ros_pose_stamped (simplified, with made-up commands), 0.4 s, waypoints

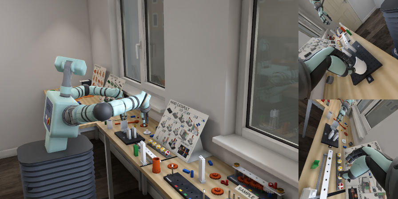R 462 -321 216, 1 -1 -100, 57 82 0, 40, tips 13 13 105, 17 66 106, 3 65 105. L 488 113 108, -1 -10 -100, -4 99 -10, 11, tips 13 -27 104, 17 -50 105, 1 -51 104. Base. Camera -231 -1771 816, 43 86 -27, 89 -46 -3
right_pose: {position: {x: 0.4622, y: -0.3214, z: 0.2165}, orientation: {x: 0.299, y: 0.954, z: -0.002, w: 0.004}}
right_gripper: {position: 0.0399}
right_thumb: {thumb_x: 0.0129, thumb_y: 0.0131, thumb_z: 0.1047}
right_index: {index_x: 0.0174, index_y: 0.0659, index_z: 0.1056}
right_middle: {middle_x: 0.0031, middle_y: 0.0652, middle_z: 0.1051}
left_pose: {position: {x: 0.4884, y: 0.1128, z: 0.1079}, orientation: {x: 0.018, y: -0.999, z: 0.048, w: 0.005}}
left_gripper: {position: 0.0109}
left_thumb: {thumb_x: 0.0134, thumb_y: -0.0269, thumb_z: 0.1042}
left_index: {index_x: 0.0175, index_y: -0.0498, index_z: 0.1050}
left_middle: {middle_x: 0.0015, middle_y: -0.0511, middle_z: 0.1043}
base: {forward: 0.0000, left: 0.0000, turn_left: 0.000}

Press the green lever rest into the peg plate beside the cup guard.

right_pose: {position: {x: 0.4389, y: -0.3021, z: 0.1898}, orientation: {x: 0.165, y: 0.986, z: -0.001, w: 0.002}}
right_gripper: {position: 0.0402}
right_thumb: {thumb_x: 0.0130, thumb_y: 0.0134, thumb_z: 0.1047}
right_index: {index_x: 0.0174, index_y: 0.0660, index_z: 0.1056}
right_middle: {middle_x: 0.0032, middle_y: 0.0660, middle_z: 0.1059}
left_pose: {position: {x: 0.5278, y: 0.1761, z: 0.1162}, orientation: {x: -0.056, y: -0.998, z: 0.027, w: 0.006}}
left_gripper: {position: 0.0163}
left_thumb: {thumb_x: 0.0124, thumb_y: -0.0249, thumb_z: 0.1042}
left_index: {index_x: 0.0175, index_y: -0.0538, index_z: 0.1050}
left_middle: {middle_x: 0.0034, middle_y: -0.0541, middle_z: 0.1054}
